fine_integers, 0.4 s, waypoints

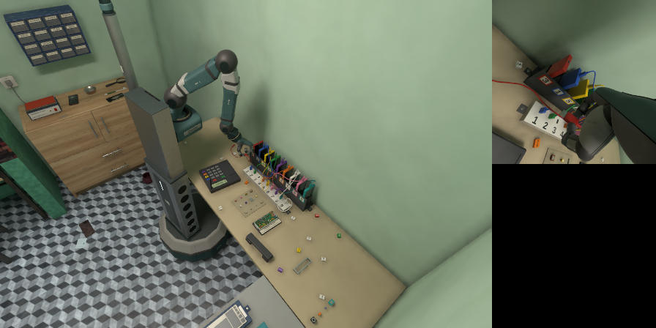R 260 -308 171, -24 -26 -94, 87 -49 -9, 2, tips 20 35 105, 18 59 106, 6 45 63. Base. Camera -541 -1028 1249, 51 46 -73, 68 -73 1
25986,-30779,17113,25721,15365,-5162,156,1998,3549,10543,1840,5925,10608,648,4486,6288,0,0,0

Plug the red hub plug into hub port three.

24963,-33275,15535,24826,14568,-5641,0,1957,4434,10182,2036,5038,10240,648,4586,6088,6,0,4
